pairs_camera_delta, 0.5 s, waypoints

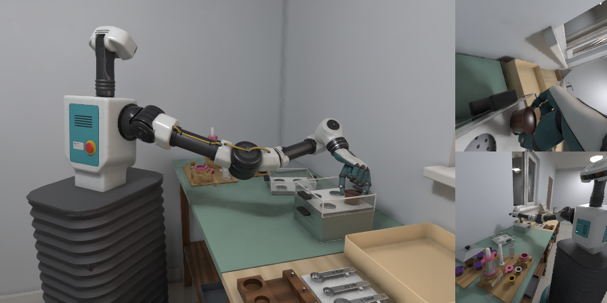R 392 130 1054, -19 97 -14, 74 5 -67, 30, tips 15 16 124, 15 77 125, 6 45 63, -10 43 56, -22 42 51. Base. Camera 521, -1 -97 -25

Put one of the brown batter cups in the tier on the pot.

position x=+0 y=+11 z=+3 rotation rx=+0.0 ry=+0.0 rz=-0.1 grip=-15 thumb thumb_x=+1 thumb_y=+9 thumb_z=-1 index index_x=+1 index_y=-9 index_z=-1 middle middle_x=+0 middle_y=+0 middle_z=+0 ring ring_x=+0 ring_y=+0 ring_z=+0 little little_x=+0 little_y=+0 little_z=+0 | base forward=+0 left=+0 turn_left=+0.0
